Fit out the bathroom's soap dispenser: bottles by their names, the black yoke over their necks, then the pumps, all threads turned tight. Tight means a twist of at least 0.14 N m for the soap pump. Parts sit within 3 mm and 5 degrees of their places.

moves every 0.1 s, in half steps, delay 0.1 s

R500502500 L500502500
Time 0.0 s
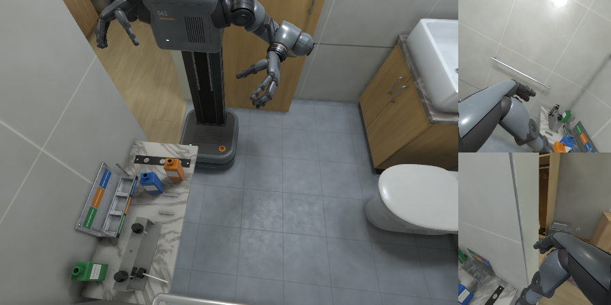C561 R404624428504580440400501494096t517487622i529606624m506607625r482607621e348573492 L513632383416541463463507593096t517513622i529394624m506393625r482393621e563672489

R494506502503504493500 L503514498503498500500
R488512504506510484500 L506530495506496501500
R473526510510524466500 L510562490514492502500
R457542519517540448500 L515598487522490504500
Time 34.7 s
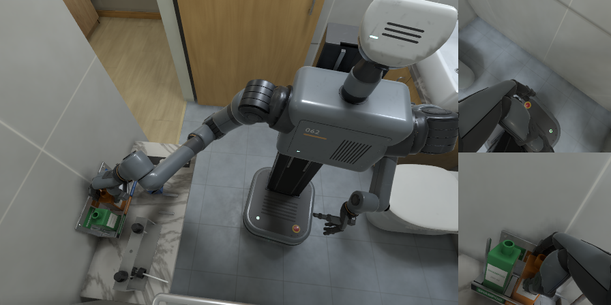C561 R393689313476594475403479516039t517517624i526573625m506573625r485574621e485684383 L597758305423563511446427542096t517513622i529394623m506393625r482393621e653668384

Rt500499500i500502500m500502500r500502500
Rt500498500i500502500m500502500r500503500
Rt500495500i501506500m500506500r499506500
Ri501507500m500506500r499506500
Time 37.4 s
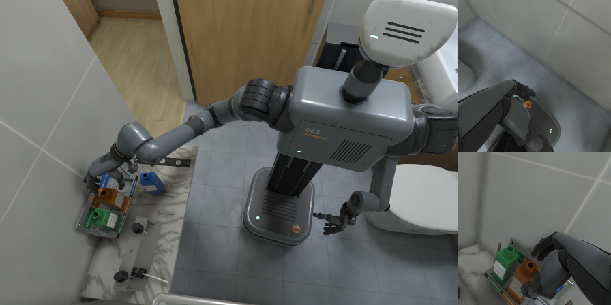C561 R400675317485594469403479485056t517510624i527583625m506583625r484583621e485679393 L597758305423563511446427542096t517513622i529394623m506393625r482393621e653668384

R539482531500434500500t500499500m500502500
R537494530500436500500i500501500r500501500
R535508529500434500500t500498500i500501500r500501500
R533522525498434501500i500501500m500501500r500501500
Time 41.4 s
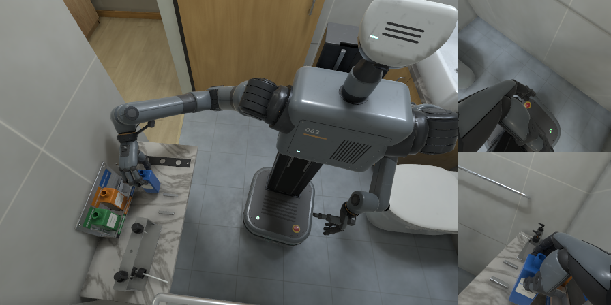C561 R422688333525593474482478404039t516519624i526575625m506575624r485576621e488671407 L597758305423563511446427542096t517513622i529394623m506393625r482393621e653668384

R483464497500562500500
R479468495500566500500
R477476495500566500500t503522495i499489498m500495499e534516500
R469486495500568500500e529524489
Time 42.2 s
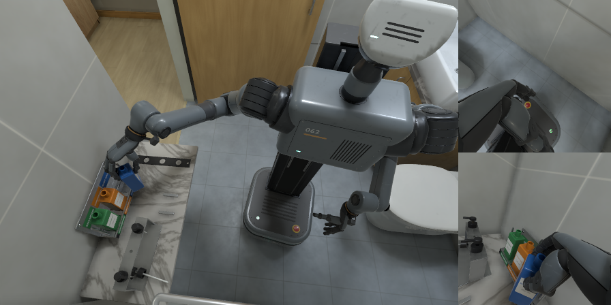C561 R409679332492594466411477460039t517519624i526575625m506575624r485576621e501678406 L597758305423563511446427542096t517513622i529394623m506393625r482393621e653668384

R459504495500564500500
R462504495503558500500
R468504496503550500500
R479502498502536499500
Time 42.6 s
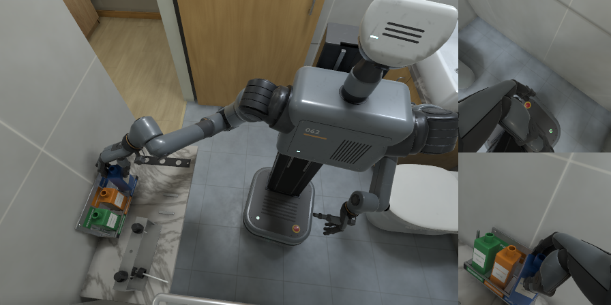C561 R400680331477594473403477503039t517519624i526575625m506575624r485576621e497685393 L597758305423563511446427542096t517513622i529394623m506393625r482393621e653668384

R489502498500522500500
R494500499500510500500
R497502500502504499500
hold
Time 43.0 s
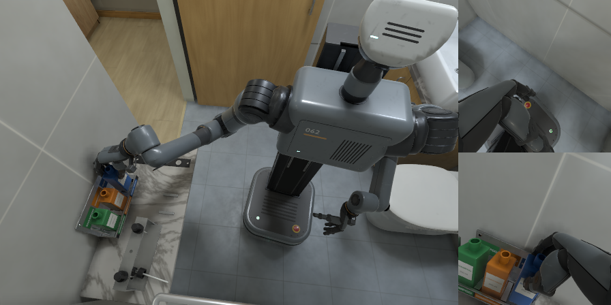C561 R397680331473594477404477517039t517519624i526575625m506575624r485576621e494687387 L597758305423563511446427542096t517513622i529394623m506393625r482393621e653668384

hold
hold
R500504500
R498508501499498498500
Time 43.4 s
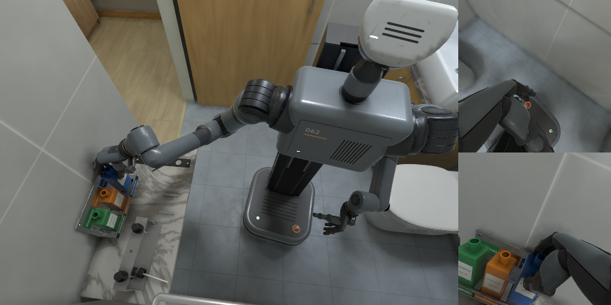C561 R397680331474594477404477517039t517519624i526575625m506575624r485576621e494687387 L597758305423563511446427542096t517513622i529394623m506393625r482393621e653668384

R497516502499498496500
R497524502499498496500
R498530501
R500530500
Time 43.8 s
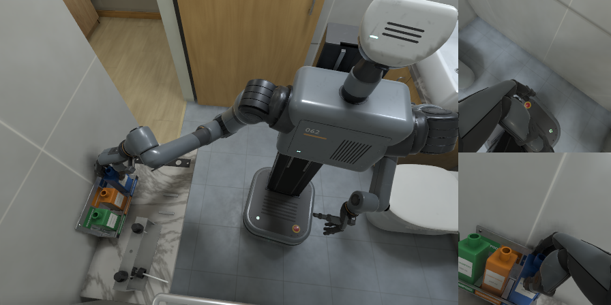C561 R396684331476594476403480516039t517519624i526575625m506575624r485576621e495687387 L597758305423563511446427542096t517513622i529394623m506393625r482393621e653668384

R502524499
R502520499t502516496i499492498m500497499r500498500
R500512500t501506499i500497500m500499500r500499500
Rt500499500i500501500m500501500r500501500
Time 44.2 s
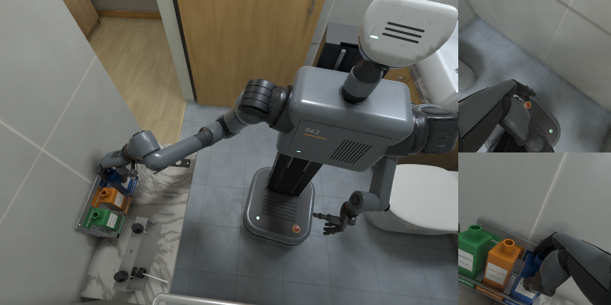C561 R396689331476594476403480516040t517519624i526575625m506576624r485576621e497688387 L597758305423563511446427542096t517513622i529394623m506393625r482393621e653668384

Rt500499500i500501500m500501500
Rt500499500i500502500m500502500r500502500
Rt500498500i500502500m500502500r500503500
Rt500494500i500505500m500505500r499506500
Rt500493500
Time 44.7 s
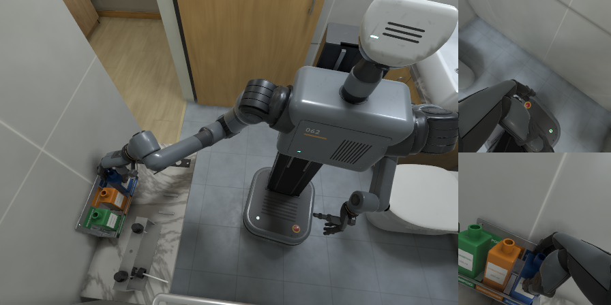C561 R396689331476594476403480516046t517516624i526578625m506578624r485579621e497688387 L597758305423563511446427542096t517513622i529394623m506393625r482393621e653668384

Rt500496500r500502500
hold
Rt500501500
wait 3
R502492499
R502480499e487494507
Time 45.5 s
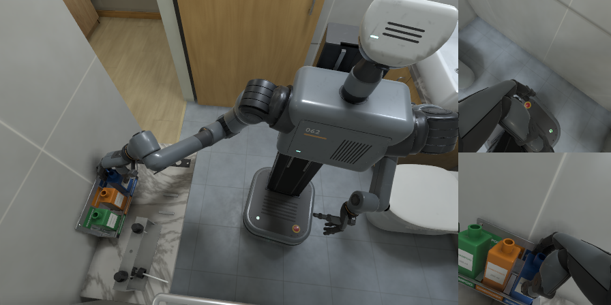C561 R396689331476594476403480516054t517512624i527582625m506582624r484582621e497688387 L597758305423563511446427542096t517513622i529394623m506393625r482393621e653668384

R503466500
R503458500
R503462500
R503474500500498500500
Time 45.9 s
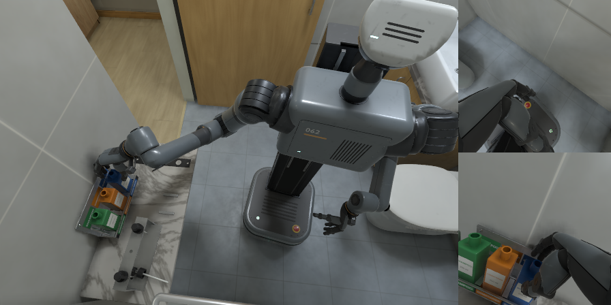C561 R397683331476594476403480516054t517512624i527582625m506582624r484582621e494687387 L597758305423563511446427542096t517513622i529394623m506393625r482393621e653668384

R510482503503492500500
R519484509504484499500
R536482519507472500500
R551482527510458500500
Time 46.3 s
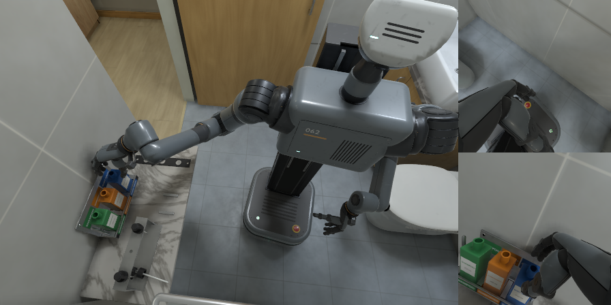C561 R398677331477594477403479512054t517512624i527582625m506582624r484582621e493686389 L597758305423563511446427542096t517513622i529394623m506393625r482393621e653668384

R561494540514448499500
R563514553517440500500
R556540561517436500500
R553558568518436497500
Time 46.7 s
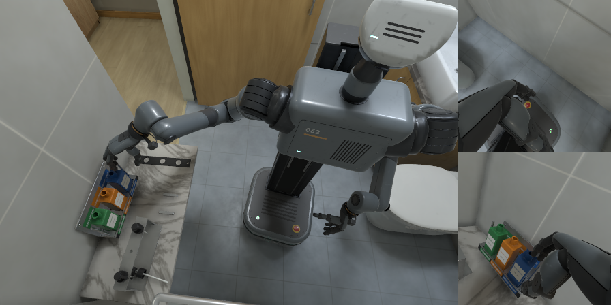C561 R411676340486597480406481472054t517512624i527582625m506582624r484582621e502681403 L597758305423563511446427542096t517513622i529394623m506393625r482393621e653668384

R550568570518436497500
R546570568516436498500
R532576561516436498500
R519582553516438498500
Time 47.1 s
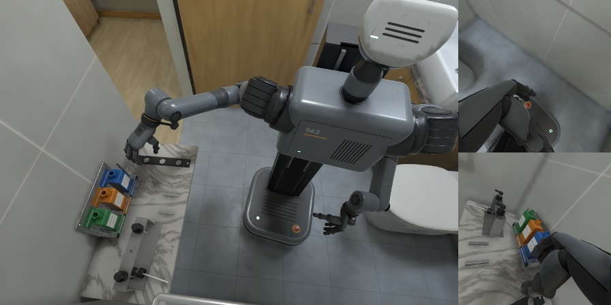C561 R423689354496599488430488430054t517512624i527582625m506582624r484582621e516672417 L597758305423563511446427542096t517513622i529394623m506393625r482393621e653668384

R503584542516442498500
R491578531514450499500
R490556520510464500500
R494534512506478498500
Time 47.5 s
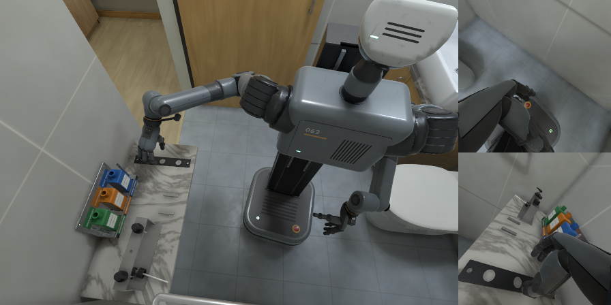C561 R425704363500600497461497408054t517512624i527582625m506582624r484582621e512666421 L597758305423563511446427542096t517513622i529394623m506393625r482393621e653668384

R497518507504490499500
hold
R500504500500500500500
hold
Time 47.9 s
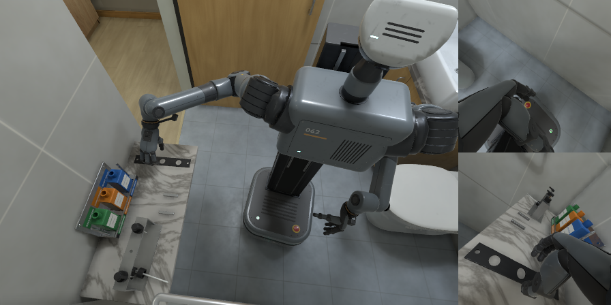C561 R423710366500600501475501403054t517512624i527582625m506582624r484582621e509666421 L597758305423563511446427542096t517513622i529394623m506393625r482393621e653668384

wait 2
Rt500499500i500501500m500499500
Rt500494500i501507501m500490497r501494499
Rt499486500i501513501m500471481r502474489
Rt500480499i502519499m500466463r503463470
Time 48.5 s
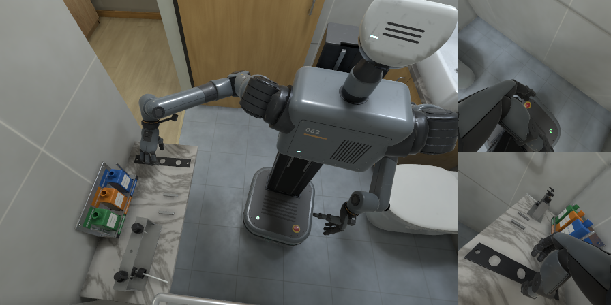C561 R423710366501600501475501403055t517510624i527584625m506579624r484581621e509666421 L597758305423563511446427542096t517513622i529394623m506393625r482393621e653668384

Rt500482498i501516498m500476458r502467456
Rr501485460
hold
Rm500499496
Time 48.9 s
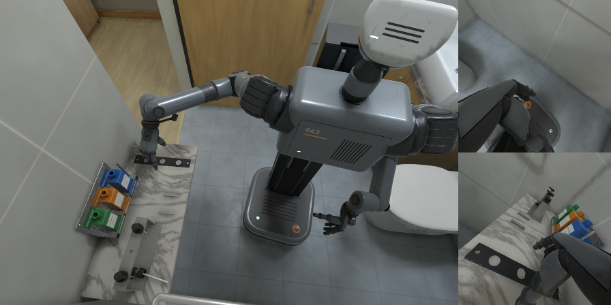C561 R423710366501600501475501403070t517489622i529605624m506544579r487540576e509666421 L597758305423563511446427542096t517513622i529394623m506393625r482393621e653668384

Rm500500498r500500497
R500504500t500501500i500498500r500500499
R500506500t500506502i499494502m500500498r500500498
R500510500t500504501i500497501m500500499r500500499
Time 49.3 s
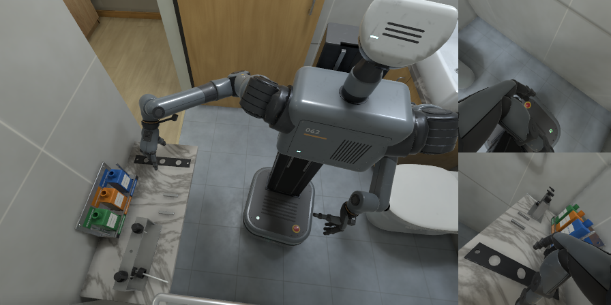C561 R423710366501600501475501403070t517488622i529604624m506544575r487540567e509666421 L597758305423563511446427542096t517513622i529394623m506393625r482393621e653668384

R500512500t500504501i500496500m500500501r500500501
R500514500t500506500i500495500m500500501r500500501
R499512498500498500500t500506500i500497499
R499512498t500505500i500496498
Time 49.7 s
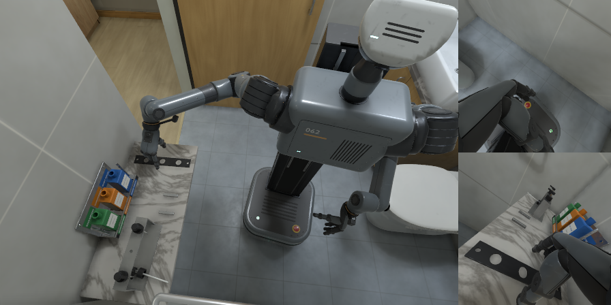C561 R423712366501600501475501403059t517494624i528596627m506544575r487540567e509666420 L597758305423563511446427542096t517513622i529394623m506393625r482393621e653668384

R500514500t500505500i500495498
R500514500t500506498i500492493
R500514500t500505497i500495495
R500514500t500506493i500496493
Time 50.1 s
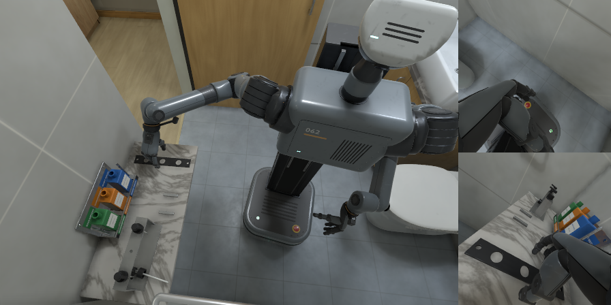C561 R423715366501600501476501403048t517502623i527588623m506544575r487540567e509667420 L597758305423563511446427542096t517513622i529394623m506393625r482393621e653668384

R500514500t500505493i500496493
R500514500t500506491i500495493
R500516500t500504493i500495493
R500520500t500505493i500496495
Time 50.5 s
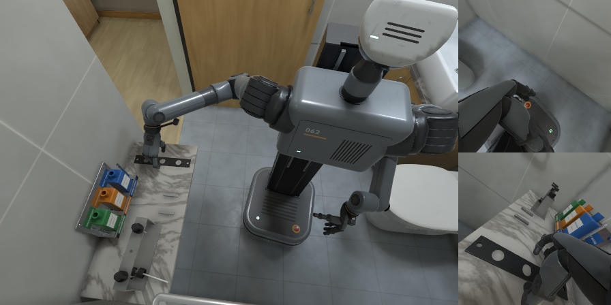C561 R423718366501600501476501403035t517511613i527580613m506544575r487540567e509668419 L597758305423563511446427542096t517513622i529394623m506393625r482393621e653668384

R500524500t500502500i500498500
R500526500t500506500i500495499m500500498r500500498
R502524499t500501500i500499500m500500499r500500499
R500520500t500504498i500497498m500500499r500500499
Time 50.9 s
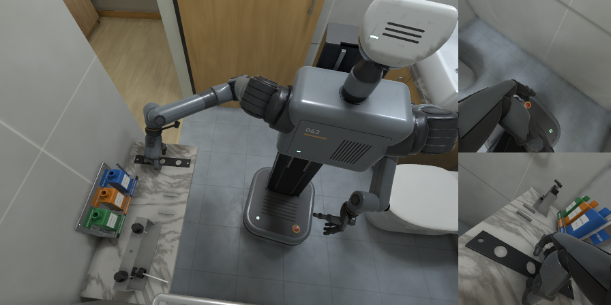C561 R423723366501600501476501403027t517516610i527575610m506544574r487540566e509669418 L597758305423563511446427542096t517513622i529394623m506393625r482393621e653668384

R500516500t500499498i500502500m500500501r500500501
hold
R500508497
Rt500498500i500502500
hold
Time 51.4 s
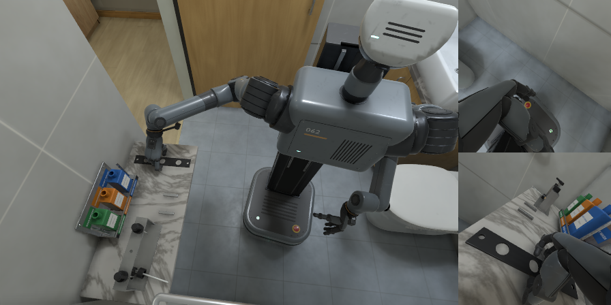C561 R423725366500600501476501403028t517516608i527576609m506544575r487540566e509670418 L597758305423563511446427542096t517513622i529394623m506393625r482393621e653668384

R500506500i500503500
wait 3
Rt500505500i500496501
Ri500495501
hold
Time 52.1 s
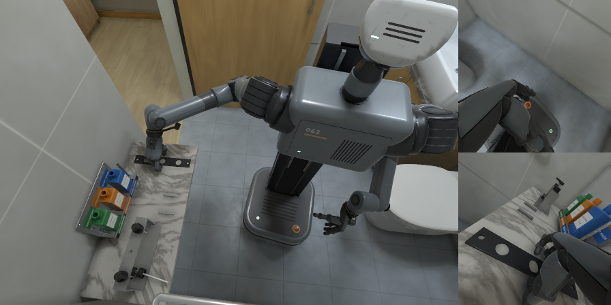C561 R423725366501600501476501403029t517515608i527578609m506544575r487540566e509670418 L597758305423563511446427542096t517513622i529394623m506393625r482393621e653668384

Rt500503500i500495500
Ri500495500
Rt500502500i500495500
Rt500499500i500499500
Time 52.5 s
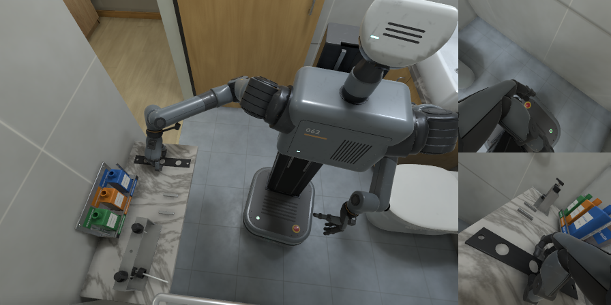C561 R423725366500600501476501403021t518520608i526572609m506544575r487540566e509670418 L597758305423563511446427542096t517513622i529394623m506393625r482393621e653668384

Rt500501499i500497499m500500498r500500499
Rt500502499m500500497r500500497
Rt500504499i500496499m500500497
Rm500500497r500500497
Rm500500497r500500497
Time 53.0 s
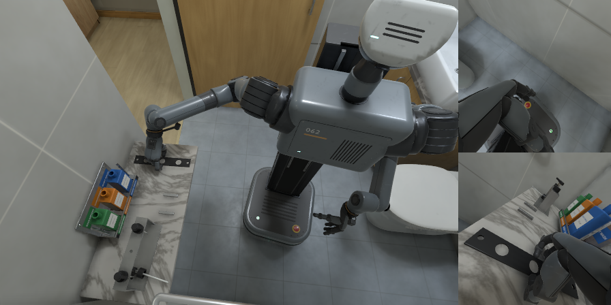C561 R423725366500600501476501403021t517521607i526571608m506544572r487540564e509670418 L597758305423563511446427542096t517513622i529394623m506393625r482393621e653668384

Rm500500497
Rr500501498
R501502502
R501498502
R500494500
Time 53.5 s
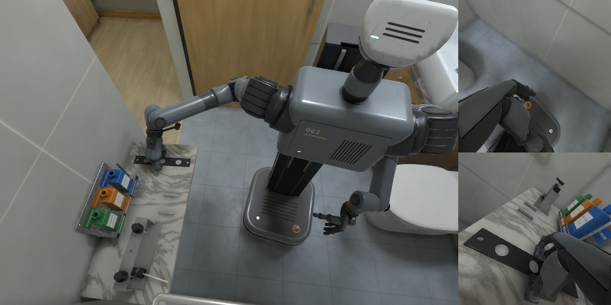C561 R423725366501600501476501403020t517521607i526571609m506544568r487541561e509670418 L597758305423563511446427542096t517513622i529394623m506393625r482393621e653668384

R499486498
R500480497498502501500t501504499i500495498m500500499
R501474492498508501500t501505499i500494498m500500498r500501499
R502466486498514501500
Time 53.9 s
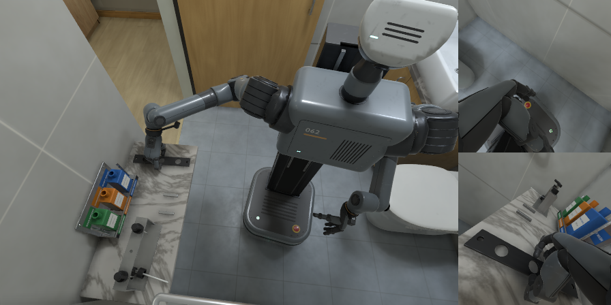C561 R423722366500600501476501403020t517521607i526571609m506544568r487541560e509669418 L597758305423563511446427542096t517513622i529394623m506393625r482393621e653668384

R501458477498522501500t501506499i499493498m500500497r500501497
R501450470498530501500
R502446464498534501500
R503444463498536501500
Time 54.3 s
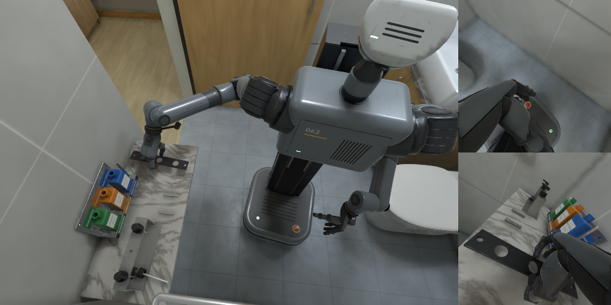C561 R423713361499600500461499408020t517521608i526571609m506544565r486543558e512669419 L597758305423563511446427542096t517513622i529394623m506393625r482393621e653668384

R504444460497536502500m500501499r500500499
R502444462498536504500
R502444462498536504500e498522480
R502444462498536501500
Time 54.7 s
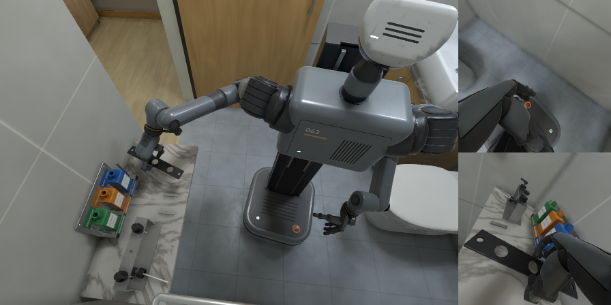C561 R424700353497600499437497422020t517521608i526570609m506545564r486543557e514671417 L597758305423563511446427542096t517513622i529394623m506393625r482393621e653668384

R502444462498536501500
R502444462497536502500
R498448462497536502500
R492454461500536503500
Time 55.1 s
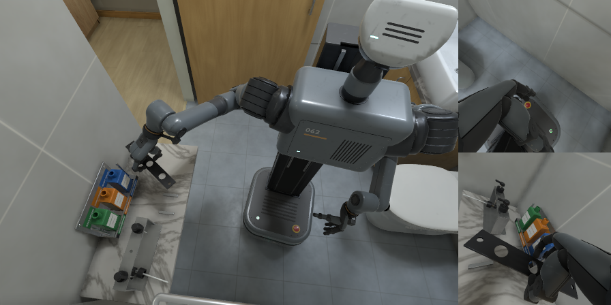C561 R424687344495600499419495442020t517521608i526570609m506545564r486543556e510676412 L597758305423563511446427542096t517513622i529394623m506393625r482393621e653668384

R482464458500536503500
R471476457497536502500
R460486455497536502500
R453494455498536501500
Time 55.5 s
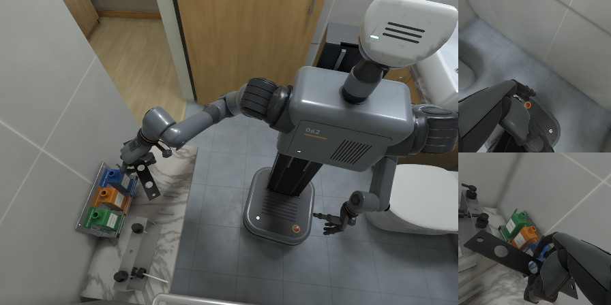C561 R420679336492600499406492466020t517521608i526570609m506545564r486543556e497679404 L597758305423563511446427542096t517513622i529394623m506393625r482393621e653668384

R448498456500536503500
R446498455500536503500
R447498454498536504500
R447498454497536502500
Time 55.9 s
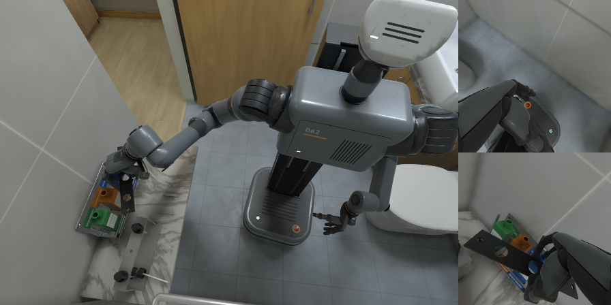C561 R410678327490600501401490489020t517521608i526570609m506545564r486543556e483679391 L597758305423563511446427542096t517513622i529394623m506393625r482393621e653668384

R452500458497534502500
R458500462500530503500
R467500472500522503500
R480500482500514503500
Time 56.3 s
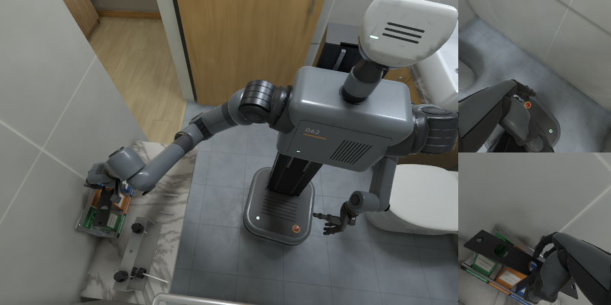C561 R399677318489599502402488516020t517521608i526570609m506545564r486543556e473677377 L597758305423563511446427542096t517513622i529394623m506393625r482393621e653668384

R491500491498506501500
R496500498
hold
hold
